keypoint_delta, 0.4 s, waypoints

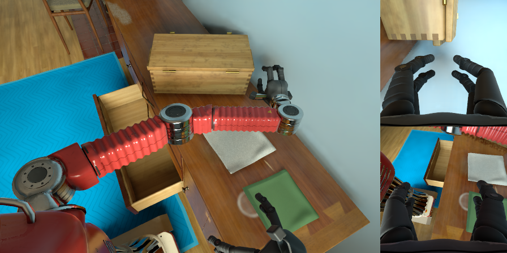R 115 527 62, -46 66 59, 79 0 62, 126, tips 18 -74 147, 18 74 147, -18 74 147, -18 -74 147. L 286 565 574, 0 20 98, 4 -98 20, 36, tips 18 26 146, 18 -26 147, -18 -26 147, -18 26 147. Camera 1489, 0 85 53, 100 0 0

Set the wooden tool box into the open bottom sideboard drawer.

R499498499 L491521562485510500487517491t500500500i500500500m500500500r500500500
